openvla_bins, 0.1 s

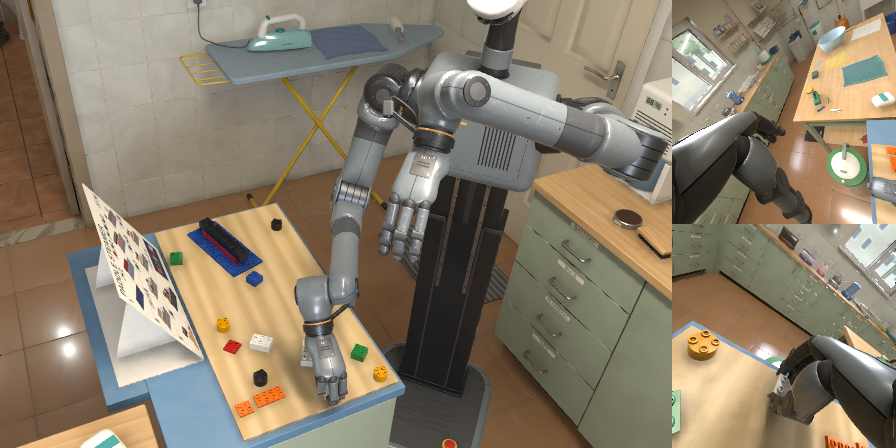R -9 359 1429, -4 79 62, 30 60 -74, 25, tips 17 25 123, 25 67 124, 6 67 124, -13 41 63. L 107 8 1057, -5 79 62, 35 -56 75, 96, tips 17 13 122, 29 -106 123, 6 -107 125, -18 -107 121. Camera 1191, 5 -79 -62

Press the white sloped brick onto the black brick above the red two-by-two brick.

128 124 126 128 128 128 29 128 128 128 128 128 128 128 128 128 128 128 128 128 128 128 128 128 128 255 128 128 128 128 128 128 128 128 128 128 128 128
